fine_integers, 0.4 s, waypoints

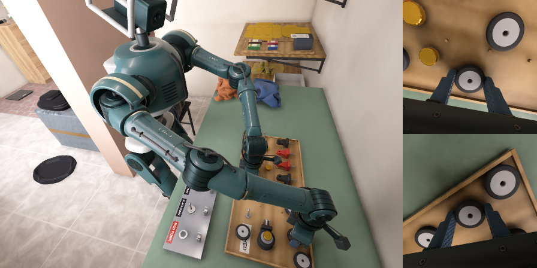R 619 -290 26, 0 0 -100, -29 -96 0, 48. L 447 -131 28, 0 0 -100, 6 -100 0, 48. Base. Camera 451 -583 703, -28 67 -68, 94 32 -7
61944,-29041,2645,31035,-4614,-67,4811,44702,-13149,2761,-31355,-955,56,4755,0,0,0

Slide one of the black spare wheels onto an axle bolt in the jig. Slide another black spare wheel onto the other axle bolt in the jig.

59557,-29175,8486,31035,-4620,-52,3538,41199,-13008,7969,-31359,-960,49,3542,0,0,0
